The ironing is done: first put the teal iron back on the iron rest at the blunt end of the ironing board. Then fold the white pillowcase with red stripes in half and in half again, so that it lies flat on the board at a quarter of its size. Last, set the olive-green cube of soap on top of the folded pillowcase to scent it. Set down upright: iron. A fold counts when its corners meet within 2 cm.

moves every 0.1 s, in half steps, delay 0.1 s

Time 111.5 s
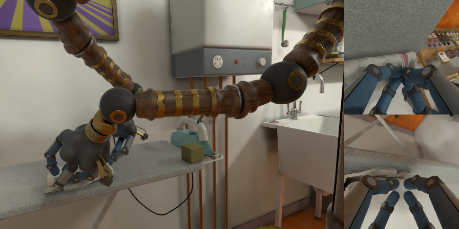C509 R424559390433568530426437478020t500480679i520500679m500520679r480500679e574502390 L445561417473575439596517479005t500511678i512500677m500487677r486499680e437446382

hold
R504500498
hold
R502500500
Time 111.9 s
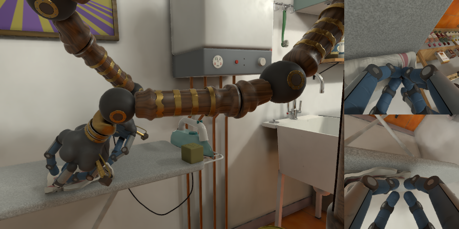C509 R424559390433568530426437478020t500480679i520500679m500520679r480500679e574501390 L445560417473575439596517479005t500511678i512500677m500487677r486499680e437446382

R502508504
R501516508
R499520510
R499518508
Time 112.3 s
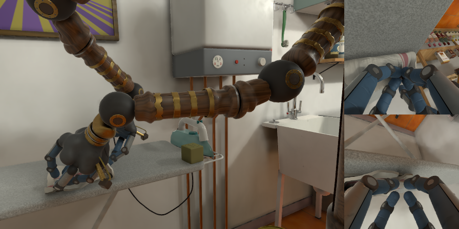C509 R424562392433568530426437478020t500480679i520500679m500520679r480500679e573501391 L445561417473575439596517479005t500511678i512500677m500487677r486499680e437446382

R502514504
R502512502
R502510500
R502510500
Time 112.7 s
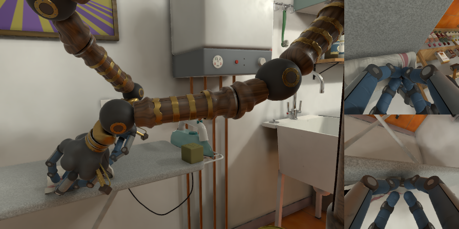C509 R423566393433568530426437478020t500480679i520500679m500520679r480500679e572500392 L445561417473575439596517479005t500511678i512500677m500487677r486499680e436446382

R498506500498498502500 L506498503
R494502497496496502500 L510498505
R492500497 L512498505
R490500499498496502500t500497501 L509498507
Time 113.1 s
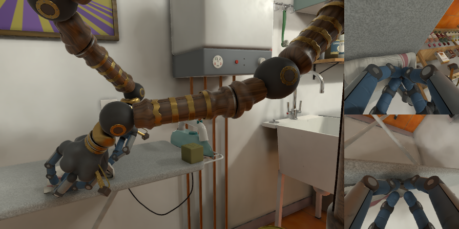C509 R422567392432568528426436478018t500482678i520500679m500520679r480500679e571499392 L446561418473575439596517479005t500511678i512500677m500487677r486499680e437446382

R488500499496494502500 L509498507
R490500497t500497502 L511498507
R490498497496496502500t500496502 L511496507
R492500497t500496502 L510496505
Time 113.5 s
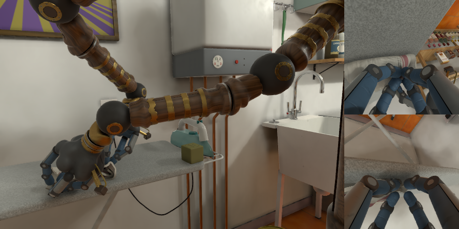C509 R419566392431569524427435478019t500482678i520500679m500520679r480500679e568496393 L447561420473575439596517479005t500511678i512500677m500487677r486499680e437447384

R496502500498498502500
Rt500496502 L504498500
hold
Rt500495502
R504498498t500495503
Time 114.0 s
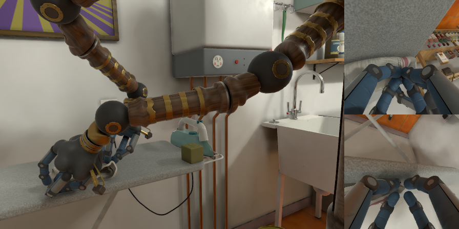C509 R417567392431568523428434477019t500481678i520500679m500520679r480500679e567495393 L448560420473575439596517479005t500511678i512500677m500487677r486499680e437447384

R509490495
R515480490
R526474487e526524487
R534470485t500500499
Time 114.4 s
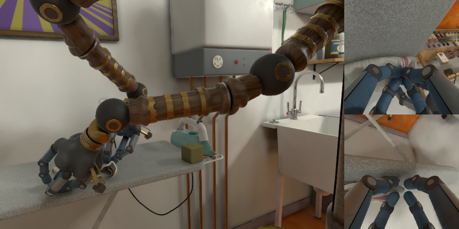C509 R418565391431568522428434478023t500478681i520500679m500520679r480500679e569497393 L448561420473575439596517479005t500511678i512500677m500487677r486499680e437447384

R550470479t500503498
R569468475
R577468474
R575468474
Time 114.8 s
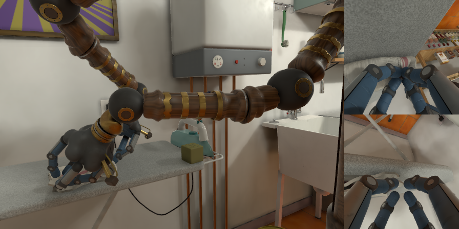C509 R429558387430568522428434478021t500479679i520500679m500520679r480500679e581508390 L448560420473575439596517479005t500511678i512500677m500487677r486499680e437447384

R561474478
R544484485
R523492492
R506496497
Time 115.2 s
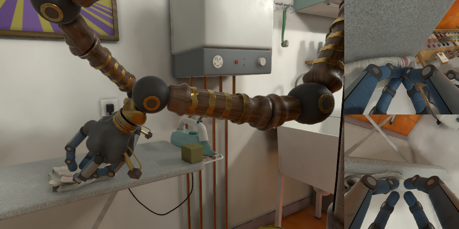C509 R442553382430568522428434477021t500480679i520500679m500520679r480500679e592516390 L448560420473575439596517479005t500511678i512500677m500487677r486499680e437447384

hold
hold
hold
R489502505498502502500t500499500i502500500m500502500r498500500
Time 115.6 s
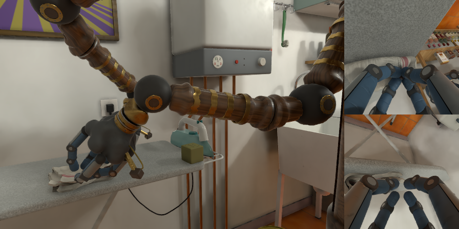C509 R442553382430568522428434478021t500480679i520500679m500520679r480500679e593517390 L448560420473575439596517479005t500511678i512500677m500487677r486499680e437447384

R471508509494504503500t500493500i508500500m500507500r492500500
R456514515489506505500t500487500i513500500m500513500r487500500
R448518517485508506500t500488500i513500500m500513500r487500500
R444516518485508508500t500492500
